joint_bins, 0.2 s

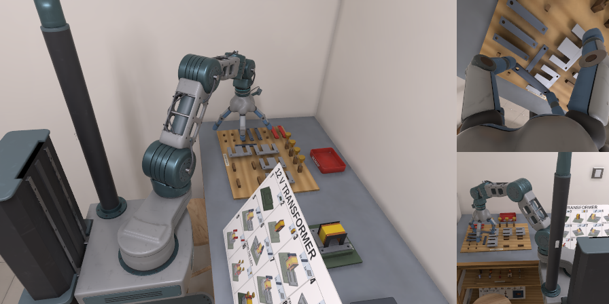R joints -65 11 33 79 4 66 150, 412 514 102, 4 0 -100, -17 -99 -1, 93, tips 0 -55 158, 112 0 147, 0 56 158, -113 0 147. Torso joints 578. Base. Camera 183 -508 764, 13 79 -60, 99 -15 2

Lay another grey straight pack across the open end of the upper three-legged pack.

134 142 102 161 125 122 136 124 128 128 128 128 128 128 128 128 128 128 128 128 128 128 128 128
